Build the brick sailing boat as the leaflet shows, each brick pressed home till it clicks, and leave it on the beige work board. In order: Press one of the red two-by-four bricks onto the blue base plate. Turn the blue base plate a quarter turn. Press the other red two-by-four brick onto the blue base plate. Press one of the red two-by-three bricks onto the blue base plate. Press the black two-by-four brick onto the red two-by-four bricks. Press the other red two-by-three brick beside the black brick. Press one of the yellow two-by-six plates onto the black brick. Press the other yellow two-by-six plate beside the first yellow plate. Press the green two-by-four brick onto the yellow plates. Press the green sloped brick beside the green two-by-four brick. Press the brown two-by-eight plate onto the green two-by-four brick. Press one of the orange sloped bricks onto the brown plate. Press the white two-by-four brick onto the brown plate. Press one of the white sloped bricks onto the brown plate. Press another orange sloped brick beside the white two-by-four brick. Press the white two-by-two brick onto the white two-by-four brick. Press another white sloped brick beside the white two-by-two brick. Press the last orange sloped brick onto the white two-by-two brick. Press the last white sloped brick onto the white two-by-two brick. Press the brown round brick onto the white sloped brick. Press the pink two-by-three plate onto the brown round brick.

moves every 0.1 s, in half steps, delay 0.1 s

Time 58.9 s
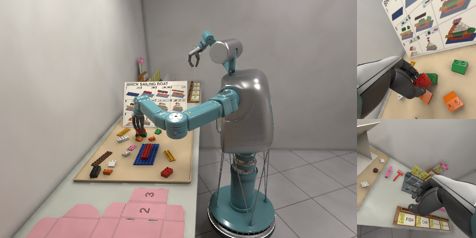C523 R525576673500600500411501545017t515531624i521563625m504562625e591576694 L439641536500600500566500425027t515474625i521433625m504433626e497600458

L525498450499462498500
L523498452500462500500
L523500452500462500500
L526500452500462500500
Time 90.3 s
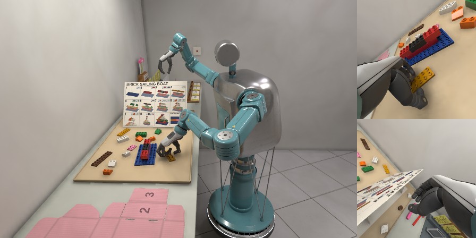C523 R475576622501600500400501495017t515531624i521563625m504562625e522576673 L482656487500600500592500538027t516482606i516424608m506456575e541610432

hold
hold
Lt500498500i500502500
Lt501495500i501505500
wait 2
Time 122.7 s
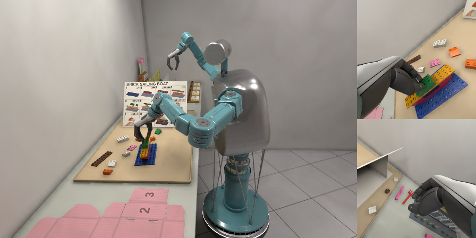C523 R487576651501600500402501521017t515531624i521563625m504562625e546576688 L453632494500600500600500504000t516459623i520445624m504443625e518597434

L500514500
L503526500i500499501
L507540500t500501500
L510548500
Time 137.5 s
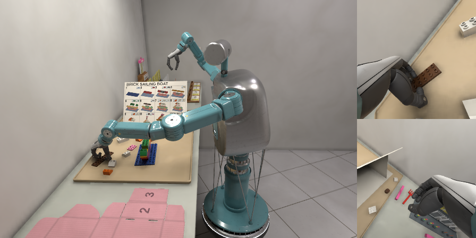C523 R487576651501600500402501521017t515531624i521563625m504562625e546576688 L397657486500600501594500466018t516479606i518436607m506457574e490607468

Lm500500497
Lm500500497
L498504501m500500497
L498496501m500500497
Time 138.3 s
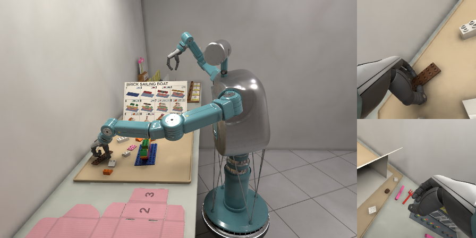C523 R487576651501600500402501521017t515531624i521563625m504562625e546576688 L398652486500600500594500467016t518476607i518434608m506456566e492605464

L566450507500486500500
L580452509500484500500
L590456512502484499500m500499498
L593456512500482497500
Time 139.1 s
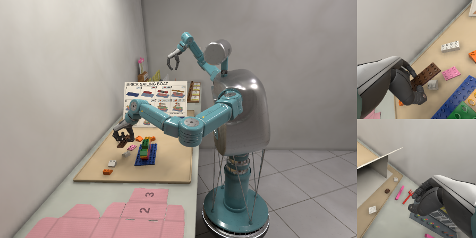C523 R487576651501600500402501521017t515531624i521563625m504562625e546576688 L433633490499600500599501489016t518476608i518434608m506455563e512597438

L593476512500484497500
L576498510499486498500
L553522507499488498500
L526532505500492497500
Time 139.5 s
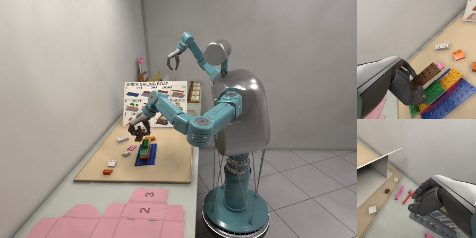C523 R487576651500600500402501521017t515531624i521563625m504562625e546576688 L450630492499600500600501501016t518476608i518434608m506455563e518596434

L508530501500496497500
L502518499
hold
hold
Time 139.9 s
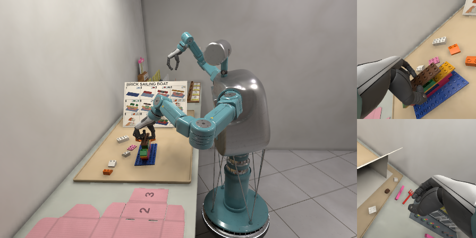C523 R487576651501600500402501521017t515531624i521563625m504562625e546576688 L453635493500600500600500503016t518476608i518434608m506455563e519598434

L497508500505500496500
L496516498509500495500t498493496
L496516498
L500512500
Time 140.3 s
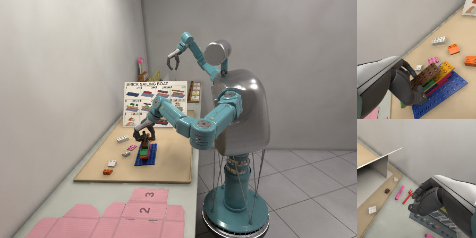C523 R487576651501600500402501521017t515531624i521563625m504562625e546576688 L452637493502600504600498504016t518476608i518434608m506455563e520598433

hold
L500504500
hold
L500502500
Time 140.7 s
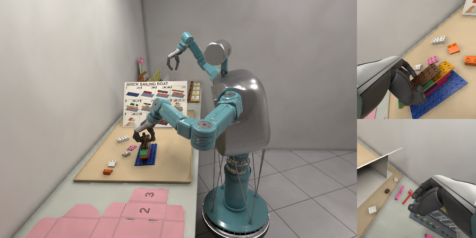C523 R487576651501600500402501521017t515531624i521563625m504562625e546576688 L452638493502600504600498503016t517476607i518434608m506455563e520599433

Lt499494497i501509496
L500504500t500498499i501503499
Lt500501500i500499500
Lt500502500
Lt500503500i500498500
Lt500503500i500498500
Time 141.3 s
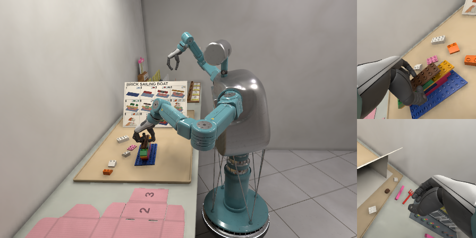C523 R487577651501600500402501521017t515531624i521563625m504562625e546576688 L452638493502600504600498503019t517478607i518433608m506455563e520599433

Lt499505500i499493500m500500502
L500494500t499503499m500501506
L502488499498500501500t500495499i500504500m500501511
L503482500495500504500t501488499i501512500
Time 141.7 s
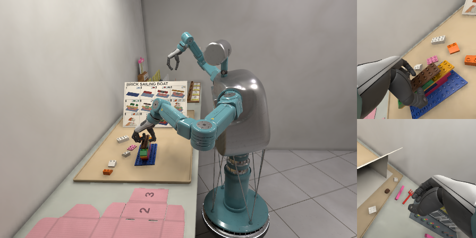C523 R487576651501600500402501521017t515531624i521563625m504562625e546576688 L452637493502600503600498503024t516481607i517428608m506457568e520599433

L503480500494500505500i501512500m500500506
Lt501490500i501506500
L500496500i500505500
Lt500496500
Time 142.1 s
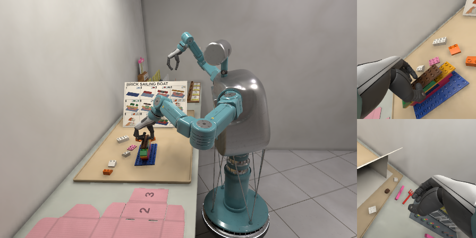C523 R487576651501600500402501521017t515531624i521563625m504562625e546576688 L453635492500600500600500503005t518468607i518439608m506457574e519598433

Li500501499
Lt500502499i501505498m500500499
Lt500501500i500501500m500499500
Lt500499500i500501500
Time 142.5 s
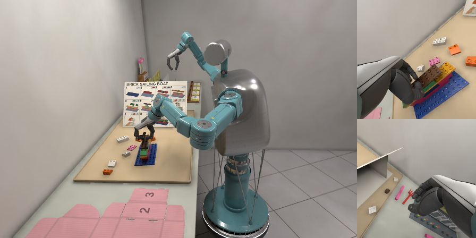C523 R487576651501600500402501521017t515531624i521563625m504562625e546576688 L453635492500600500600500503002t518467606i519443607m506457573e519598433

L500502500t501495498i501503498m500500499
L500508500t500498500i500499500m500500501
L502514499t500499499i500502499m500501500
L504526499t500496498i500504498m500500498
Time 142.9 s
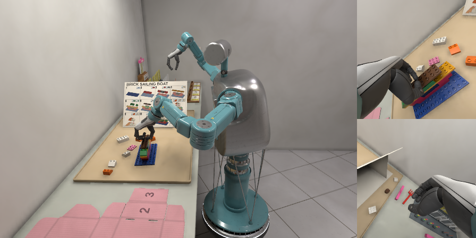C523 R487576651501600500402501521017t515531624i521563625m504562625e546576688 L453636493499600501600501503000t518464606i519444607m506457574e520598433

L506538498499500498500t500501501i500499501m500500501
L507544500t500499501i500501501m500500499
L507546500t500498501i500502501m500500497
L507546500t501496500i501505500m500500497
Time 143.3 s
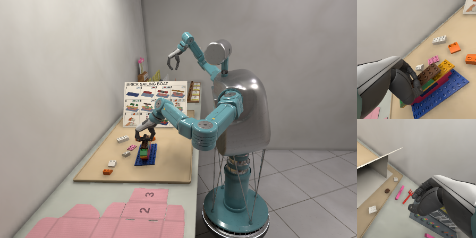C523 R487576651500600500402500521017t515531624i521563625m504562625e546576688 L453638492497600500600503504000t518461602i519445604m506457572e520599433

L504542499i501505500m500500498
L500520500t501500502i500501502
L498498501t500505504i499495504m500500502e494490502
L497478502t499509506i498491505m500500504
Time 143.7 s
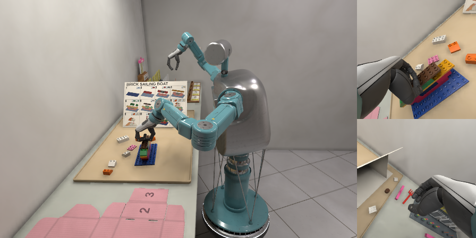C523 R487577651501600500402501521017t515531624i521563625m504562625e546576688 L453638492500600500600500503000t518460602i520448604m506457571e520598433

L498464501t500509505i498489504m500500502
L501472502t500505502m500500502
L500488500t500502500
Li499500500
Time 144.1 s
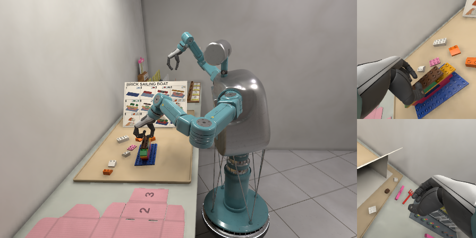C523 R487576651500600500402500521017t515531624i521563625m504562625e546576688 L453632493500600500600500503007t518468607i518437608m506457574e519597434

Li500501500
hold
Lt500503504i499496506m499500504
Lt500514514i498483515m499495522
Lt500528518i500468517m498473543
Lt499537512i504463509m497448545
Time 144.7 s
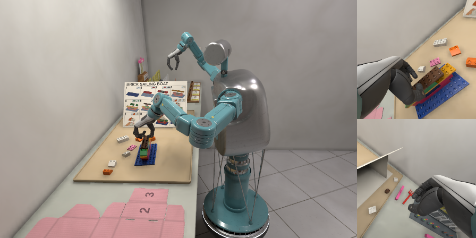C523 R487576651501600500402501521017t515531624i521563625m504562625e546576688 L453632492500600500600500503020t518476616i516427619m506456587e519596434

Lm498447529
Lt498516499i504488498m501464510
Lt498508498m501480500
hold
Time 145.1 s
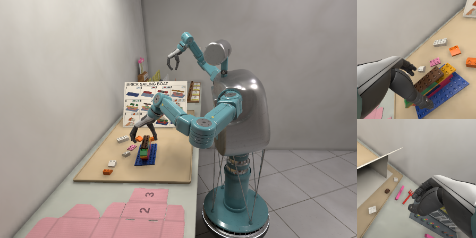C523 R487576651501600500402501521017t515531624i521563625m504562625e546576688 L453632492500600500600500503096t516509624i521395624m504401626e519596434

hold
Lt500501500
hold
hold
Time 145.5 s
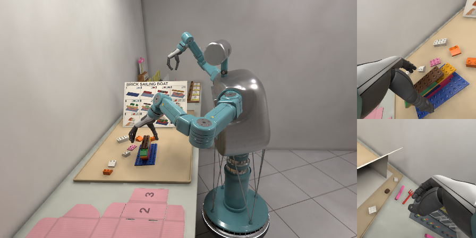C523 R487576651501600500402501521017t515531624i521563625m504562625e546576688 L453632492500600500600500503096t515513623i521394624m504394625e519596434

hold
L498486504500506500500t500498500i500505501m500503500
L496472508500514500500t500493501i500512501m500508500
L492476516500524500500t500488501i500516501m500513500
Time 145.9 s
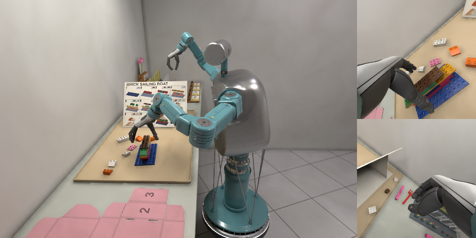C523 R487576651501600500402501521017t515531624i521563625m504562625e546576688 L452630493500600500600500500096t515511623i521397625m504395625e518596434

L490488526500534500500t500484501i500513500m500513500
L488496530500538500500t500486500i500513500m500513500
L489498531500538500500t500487500i500513500m500512500
L488498530501538502500t500487500i500511500m500512500
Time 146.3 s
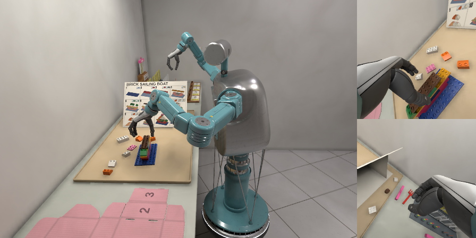C523 R487576651501600500402501521017t515531624i521563625m504562625e546576688 L450628498500600500597500476066t515494624i521415625m504411625e516596435

L486498531501540502500t500494500i500505500m500511500
L486500531500540500500t500496500i500502500m500505500
L488500530500538500500t500497500i500501500m500504500
L488500530500538500500t500499500m500500501
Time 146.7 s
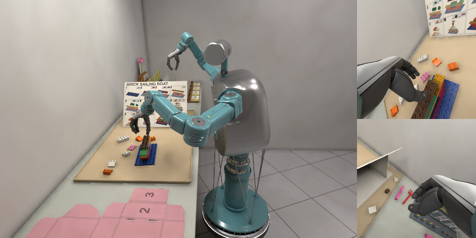C523 R487576651501600500402501521017t515531624i521563625m504562625e546576688 L447627505500600500586500448048t516486624i521423625m504422625e512597438

L488500530500540500500t500492499i500506499m500503499e478498517
L488500530500540500500t500499500i500501500m500501500
L488498530501538502500t500492499i500505499m500503499
L489500531501538502500t500502501i500497501m500499501
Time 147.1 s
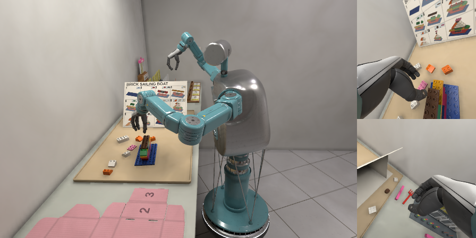C523 R487576651501600500402501521017t515531624i521563625m504562625e545576688 L445627511500600500567500426041t516481624i521426625m504424625e507597443

L488502530500538500500
L486502531500538500500
L488502530500540500500
L488502530500540500500
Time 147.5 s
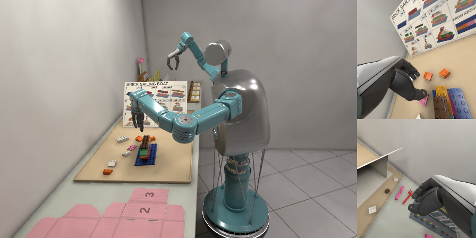C523 R487576651500600500402501521017t515531624i521563625m504562625e545576688 L442628517500600500546500411044t515482625i521424626m504423626e502598448

L488504530500538500500
L488508530498538501500
L489512529498538501500
L488514527500540500500
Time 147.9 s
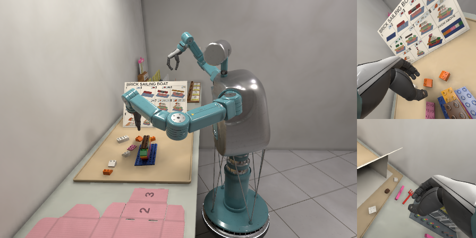C523 R487576651501600500402501521017t515531624i521563625m504562625e545576688 L439629525500600500515500401044t515483625i521424626m504423626e493600460

L490516526500540500500
L490520523500538500500
L492524519501538502500
L494528515501538502500e482498549
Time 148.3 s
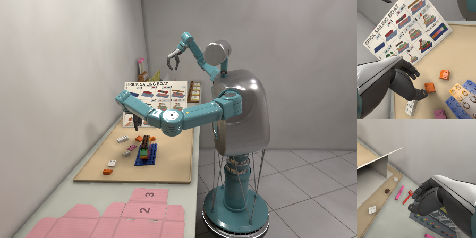C523 R487576651501600500402501521017t515531624i521563625m504562625e545576688 L437633530501600500486500401044t515483625i521424626m504423626e488601472

L496530511498538501500
L498532507498534501500
L499530506500528500500
L498518501500516500500
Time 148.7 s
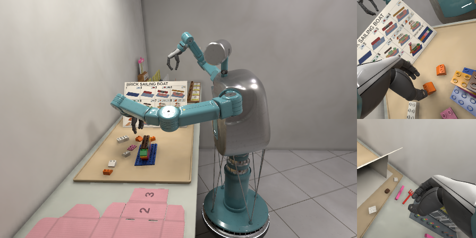C523 R487577651501600500402501521017t515531624i521563625m504562625e546576688 L437639532500600500460500408044t515483625i521424626m504423626e485601481

L500506500
hold
hold
L499522498
